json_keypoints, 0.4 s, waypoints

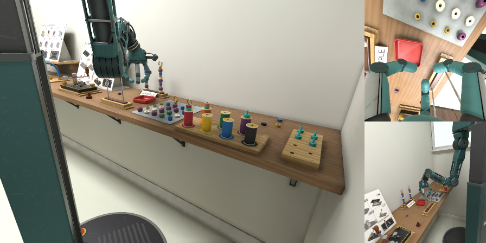R 259 312 102, -1 -1 -100, -95 -30 1, 37, tips 0 -27 137, 23 13 136, -23 13 137. Base. Camera 12 -619 278, 43 83 -36, 89 -46 3
{"arm": {"points": [260.0, 313.2, 222.4, 286.3, 320.1, 102.1, 231.9, 303.1, 102.8], "thumb": [0.0, -27.1, 136.7], "index": [23.1, 13.3, 136.0], "middle": [-23.2, 13.4, 136.6]}, "base": [0.0, 0.0, 0.000]}

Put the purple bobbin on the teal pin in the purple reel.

{"arm": {"points": [227.3, 475.2, 217.8, 250.3, 492.1, 97.8, 204.3, 459.0, 97.7], "thumb": [0.0, -27.0, 136.7], "index": [23.0, 13.7, 135.9], "middle": [-23.2, 13.9, 136.7]}}
